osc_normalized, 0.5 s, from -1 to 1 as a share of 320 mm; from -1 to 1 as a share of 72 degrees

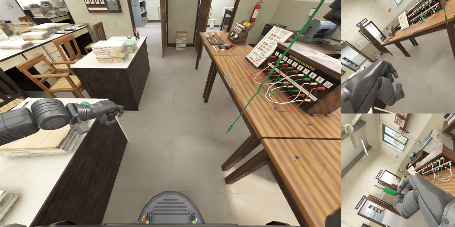R 434 -323 628, 92 34 21, 34 -94 0, 0, tips 17 37 107, 19 52 108, 6 45 63, -10 43 56, -22 42 51. L 419 242 209, 22 -15 -96, -79 56 -26, 7, tips 18 -31 106, 18 -63 108, 6 -43 74, -10 -40 66, -21 -39 60. Base. Head 0 46. Camera 82 0 611, 68 0 -73, 0 -100 0

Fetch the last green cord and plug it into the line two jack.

[0.000, 0.000, 0.000, 0.000, 0.000, 0.000, 1.00, 0.000, 0.000, 0.000, 0.000, 0.000, 0.000, 0.000, 0.000, 0.000, 0.000, 0.000, 0.000, 0.000, 0.000, 0.000, 0.000, 0.000, 0.000, 0.000, 0.000, 0.000, 0.85, 0.000, 0.000, 0.000, 0.000, 0.000, 0.000, 0.000, 0.000, 0.000, 0.000, 0.000, 0.000, 0.000, 0.000, 0.000, 0.000, 0.000, 0.000, 0.000, 0.000]
